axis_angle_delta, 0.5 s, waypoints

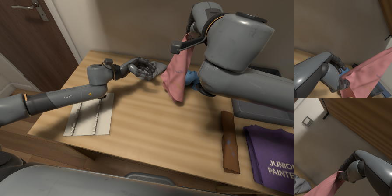R 530 -69 358, 58 5 -82, 81 8 58, 0, tips 16 39 125, 24 53 126, 6 50 126, -13 48 121. L 547 52 164, -13 -95 -27, -99 14 0, 29, tips 17 -24 124, 26 -69 125, 6 -69 125, -15 -69 121. Base. Head 8 55. Camera 121 10 580, 57 8 -82, 14 -99 0

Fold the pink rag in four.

right position: 0.0 0.0 0.0; thumb: 0.3 1.9 -0.7; index: -0.1 -1.0 -0.4; middle: 0.0 -0.7 -0.3; ring: 0.0 0.0 0.0
left position: -0.1 -2.6 -0.6; rotation: -0.19 -0.01 -0.98 2.7; gripper: 2.9; thumb: 0.0 0.0 0.0; index: 0.0 0.0 0.0; middle: 0.0 -0.1 0.0; ring: 0.0 0.0 0.0
base: 0.0 0.0 0.0
